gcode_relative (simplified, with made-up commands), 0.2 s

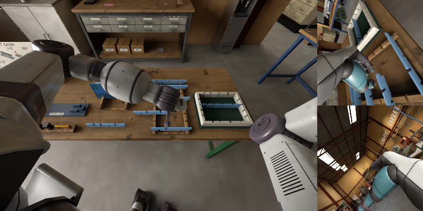R 513 -531 1574, 75 -64 15, -65 -69 30, 119, tips 21 -14 152, 30 130 154, 6 130 155. L 560 123 853, 24 49 -84, -63 74 24, 22, tips 21 -37 153, 33 -79 155, 9 -79 154. Base. Head 24 55. Camera 185 29 1426, 52 23 -82, 41 -91 0

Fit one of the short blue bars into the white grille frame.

T2 G91 G1 X-17.1 Y24.4 Z0.2 A1.4 B-0.3 C-8.2 S22.3
